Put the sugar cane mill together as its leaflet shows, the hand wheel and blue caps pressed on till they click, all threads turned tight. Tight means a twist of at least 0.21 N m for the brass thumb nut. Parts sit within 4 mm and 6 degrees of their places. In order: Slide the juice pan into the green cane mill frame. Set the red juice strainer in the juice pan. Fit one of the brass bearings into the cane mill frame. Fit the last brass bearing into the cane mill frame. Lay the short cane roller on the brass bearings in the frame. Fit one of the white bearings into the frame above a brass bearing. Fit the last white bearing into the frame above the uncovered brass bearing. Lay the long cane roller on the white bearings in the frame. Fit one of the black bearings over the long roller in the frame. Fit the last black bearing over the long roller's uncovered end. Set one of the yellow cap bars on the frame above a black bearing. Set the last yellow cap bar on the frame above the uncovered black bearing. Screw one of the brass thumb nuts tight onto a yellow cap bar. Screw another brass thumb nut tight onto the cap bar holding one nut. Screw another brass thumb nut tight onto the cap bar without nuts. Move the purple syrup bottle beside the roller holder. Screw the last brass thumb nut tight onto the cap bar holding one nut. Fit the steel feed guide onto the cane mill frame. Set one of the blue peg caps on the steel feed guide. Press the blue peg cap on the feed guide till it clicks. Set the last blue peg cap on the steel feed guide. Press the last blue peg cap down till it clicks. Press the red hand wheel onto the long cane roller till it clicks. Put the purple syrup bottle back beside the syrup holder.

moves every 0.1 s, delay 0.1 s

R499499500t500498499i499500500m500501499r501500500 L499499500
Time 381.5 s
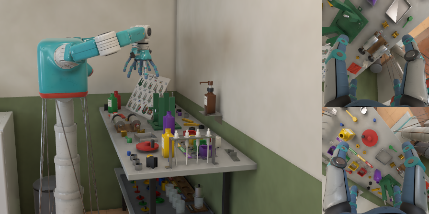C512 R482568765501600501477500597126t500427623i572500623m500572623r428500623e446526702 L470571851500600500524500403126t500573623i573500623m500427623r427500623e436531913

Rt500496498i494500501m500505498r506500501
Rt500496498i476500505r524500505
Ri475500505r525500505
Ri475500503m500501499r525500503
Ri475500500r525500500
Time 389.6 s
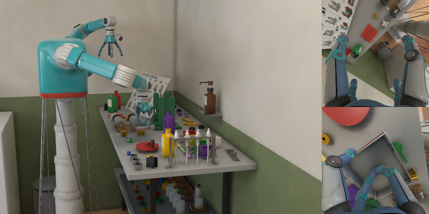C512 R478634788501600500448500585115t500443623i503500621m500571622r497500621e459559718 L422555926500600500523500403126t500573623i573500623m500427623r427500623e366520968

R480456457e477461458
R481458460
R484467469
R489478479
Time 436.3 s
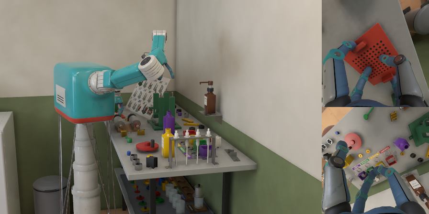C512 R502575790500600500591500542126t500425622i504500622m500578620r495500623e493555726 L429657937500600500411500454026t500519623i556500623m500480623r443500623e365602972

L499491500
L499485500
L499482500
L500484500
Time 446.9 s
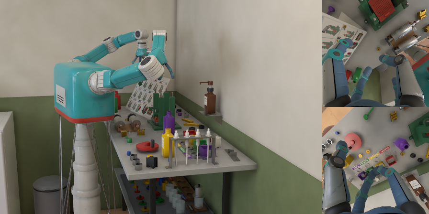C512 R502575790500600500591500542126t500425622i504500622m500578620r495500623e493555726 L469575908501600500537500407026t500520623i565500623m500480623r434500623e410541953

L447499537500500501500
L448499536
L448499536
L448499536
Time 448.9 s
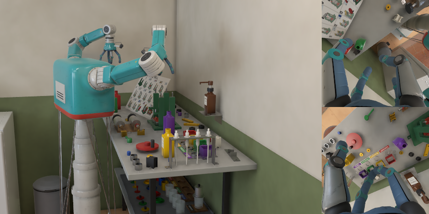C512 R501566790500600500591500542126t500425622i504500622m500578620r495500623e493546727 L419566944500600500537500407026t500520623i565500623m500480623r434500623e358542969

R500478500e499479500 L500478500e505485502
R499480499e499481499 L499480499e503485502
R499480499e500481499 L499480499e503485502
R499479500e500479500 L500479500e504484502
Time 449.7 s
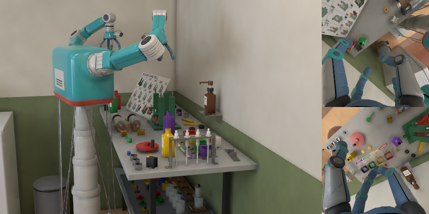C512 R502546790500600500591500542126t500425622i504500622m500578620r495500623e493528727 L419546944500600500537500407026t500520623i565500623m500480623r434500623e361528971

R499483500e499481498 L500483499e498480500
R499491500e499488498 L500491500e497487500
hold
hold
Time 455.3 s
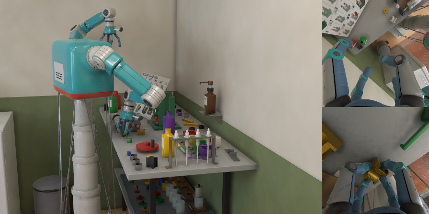C512 R452657820480598495406479475024t500482622i519500622m500519622r482500621e494594758 L419542944500600500537500407026t500520623i565500623m500480623r434500623e361523971

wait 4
R500497500
hold
hold
hold
R500494500
R500488500
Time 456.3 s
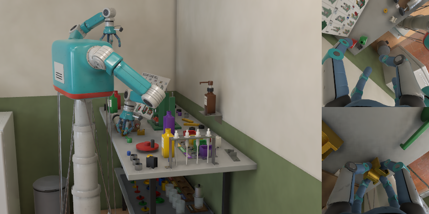C512 R452657820480598495406479475024t500482622i519500622m500519622r482500621e495594758 L419542944500600500537500407026t500520623i565500623m500480623r434500623e361523971

R500481500
R499477499
R499480499t500528479i461500467m500462469r536500471
R500486500t500531476i458500461m500459463r539500466
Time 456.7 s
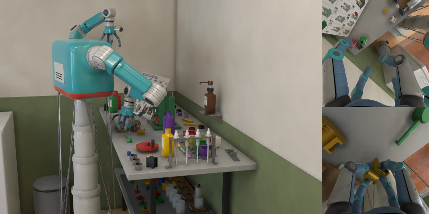C512 R452649820480598495406479475023t500482622i519500622m500519622r482500621e497591759 L419542944500600500537500407026t500520623i565500623m500480623r434500623e361523971

R500492500t500533472i456500455m500457457r541500460
Ri456500456m500457458
R499498500
Rr541500461
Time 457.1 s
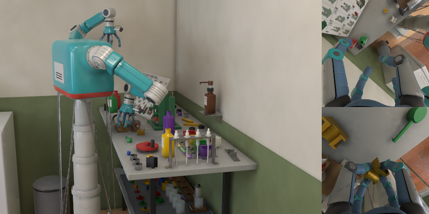C512 R452647820480598495406479475023t500483621i519500622m500519621r483500621e498590759 L419542944500600500537500407026t500520623i565500623m500480623r434500623e361523971

hold
hold
hold
R499499500
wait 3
R508499494500506499500
R518499488500512499500
R531500479500520499500
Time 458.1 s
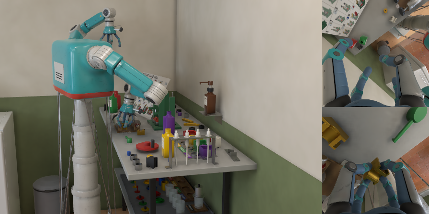C512 R454647819480598496404480480023t500483621i519500622m500519621r483500621e497588754 L419542944500600500537500407026t500520623i565500623m500480623r434500623e361523971

R541501473500527499500
R547501469500532499500
R549501468500533500500
R545502470500530501500
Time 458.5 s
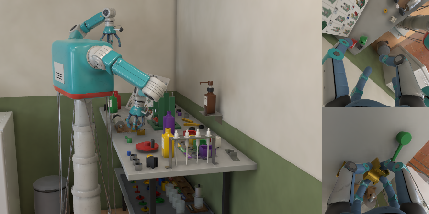C512 R473648807481598504404480521023t500483621i519500622m500519621r483500621e494577733 L419542944500600500537500407026t500520623i565500623m500480623r434500623e361523971

R538504475500525501500
R525507484500516500500
R513510492500508500500
R504512497500503500500
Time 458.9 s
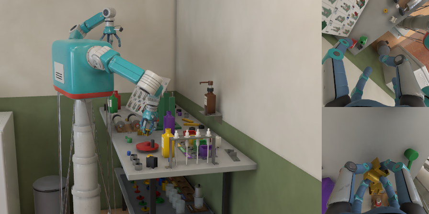C512 R487651798482598511416479550023t500483621i519500622m500519621r483500621e491572725 L419542944500600500537500407026t500520623i565500623m500480623r434500623e361523971

R500512499
R499509500
R499505500
hold
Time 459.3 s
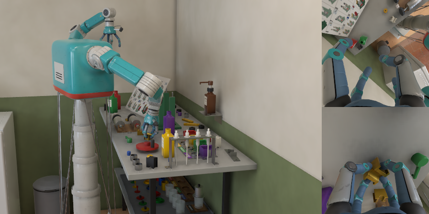C512 R488657798482598511416479551023t500483621i519500622m500519621r483500621e490575726 L419542944500600500537500407026t500520623i565500623m500480623r434500623e361523971

hold
hold
R500499500t500519489i472500482m501472483r525500485
Rt500499500i499500500m500499500r501500500
Rt500499500i501500500m500501500r499500500
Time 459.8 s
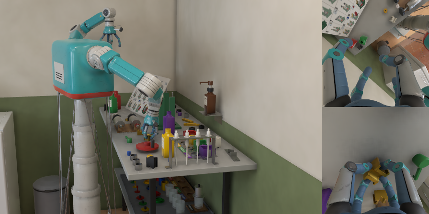C512 R488657798482598511416479551024t500482622i519500622m500519622r482500621e490575726 L419542944500600500537500407026t500520623i565500623m500480623r434500623e361523971

Rt500498500i502500500m500502500r498500500
Rt500497499i502500499m500503499r497500499
Ri502500499
Rt500498500
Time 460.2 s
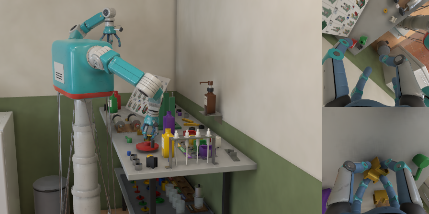C512 R488657798482598511416479551032t500478621i523500622m500523622r478500621e490575726 L419542944500600500537500407026t500520623i565500623m500480623r434500623e361523971

Ri502500500m500501500r498500500
Rt500498501i503500501m500502501r497500501
Rt500497501m500502501r496500502
Rt500497501m500503501
Rm500502501
hold
R499495499i501500500r499500500
R499488499
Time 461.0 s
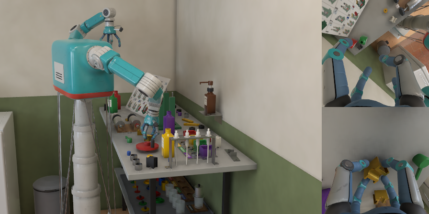C512 R488657798482598511416479551039t500474623i526500623m500526623r474500623e490574726 L419542944500600500537500407026t500520623i565500623m500480623r434500623e361523971

R500480500
R500474500
R500473500
R500477500
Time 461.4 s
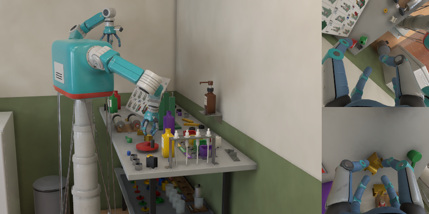C512 R488648798482598511416479551039t500474623i526500623m500527623r474500623e491569724 L419542944500600500537500407026t500520623i565500623m500480623r434500623e361523971

R499485500
R499493500
hold
hold
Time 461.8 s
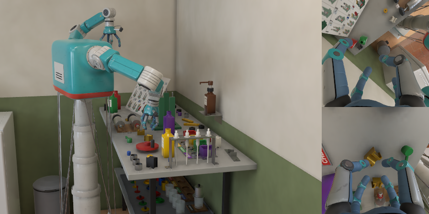C512 R487643798482598511416479551039t500474623i526500623m500527623r474500623e491567724 L419542944500600500537500407026t500520623i565500623m500480623r434500623e361523971

Rt500488500i491500500m500510500r490500500
Rt500470501i487500500m500522502r478500502
Ri480500492m500524502r476500502
Rt500470498i479500489m500524500r476500500
Rt500469492i480500488m500524497r479500498
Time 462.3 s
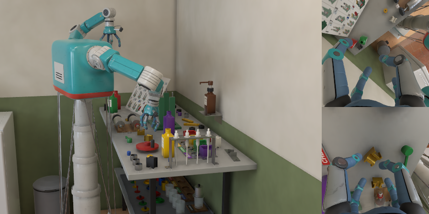C512 R487643798482598511416479551085t500447624i512500620m500546625r454500625e492567724 L419542944500600500537500407026t500520623i565500623m500480623r434500623e361523971

Rt500472491i484500490m500524495r484500498
Rt500478491i487500492m500524493r490500499
Rt500485493m500523490
Rt500489494m500519491
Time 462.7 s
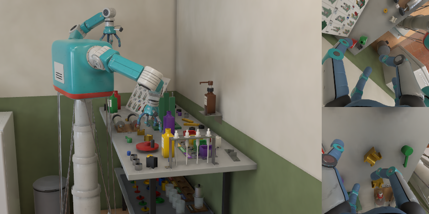C512 R487643798482598511416479551126t500416615i493500609m500573620r436500623e491567724 L419542944500600500537500407026t500520623i565500623m500480623r434500623e361523971

Rt500490494m500515492
Rt500491494m500510495
Rt500492493m500508495
R500499499500502500500t500495495m500507495
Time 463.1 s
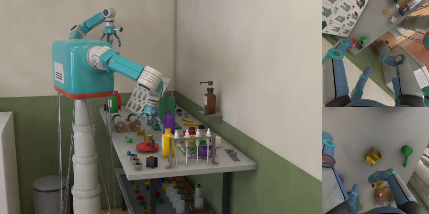C512 R487643798482598511416479551126t500403607i490500606m500591611r435500623e491567724 L419542944500600500537500407026t500520623i565500623m500480623r434500623e361523971

R499499500498508498500m500507495
R497500501495515496500t500496496m500505496
R495501503492526494500
R494502503490536491500
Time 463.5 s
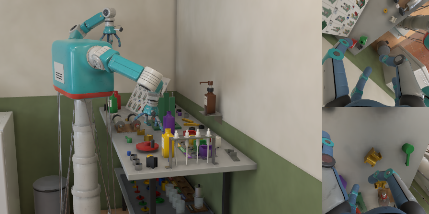C512 R487643798487599508425485565126t500403607i490500606m500597607r435500623e491570725 L419542944500600500537500407026t500520623i565500623m500480623r434500623e361523971

R493503504490542488500
R492504504492545486500e494534515
R493503504494545485500e491537516
R493503504496545484500
